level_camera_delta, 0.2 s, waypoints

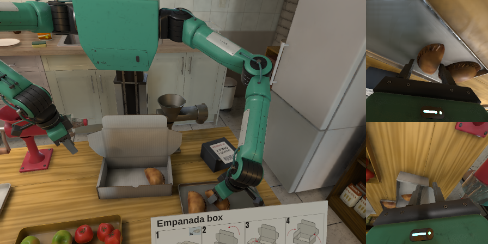R -345 553 610, 24 95 18, -59 0 81, 30. L 175 696 547, -23 92 31, -79 1 -62, 66. Base. Camera 717, 4 57 82, 100 -7 0

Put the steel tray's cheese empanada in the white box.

R500500500 L500505500500500500500 B500500500
